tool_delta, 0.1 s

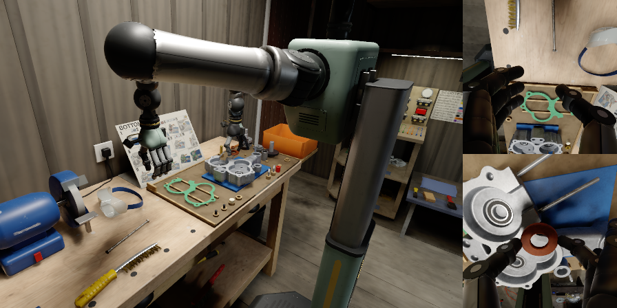R 35 502 1182, 1 100 0, 67 -1 75, 47, tips 0 -34 145, 23 91 138, 0 31 147, -23 82 143. L -237 400 761, 1 100 0, -79 1 61, 42, tips 0 31 144, 23 -30 146, 0 -29 146, -23 -29 146. Base. Camera 632, 2 40 92, 100 -4 0

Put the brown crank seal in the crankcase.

R516460502500500470485t500506499i500500500m500491498r500500500 L500500500500500500501t500501500i500500500m500500500r500500500 B500500500
